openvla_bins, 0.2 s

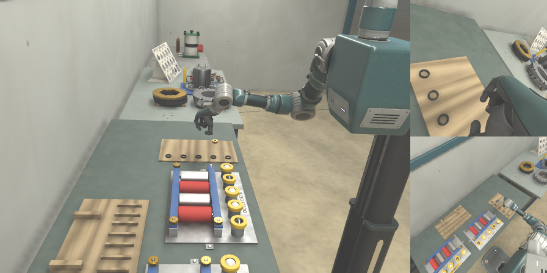R -8 -15 1407, -4 91 41, -58 -35 74, 21, tips 16 22 106, 17 72 108, 7 44 74, -10 40 66, -22 39 59. Base. Camera 693, 5 -90 -42

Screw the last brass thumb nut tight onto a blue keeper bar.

145 117 160 130 128 129 56 128 128 128 128 128 128 128 128 128 128 128 128 128 128 128 128 128 128
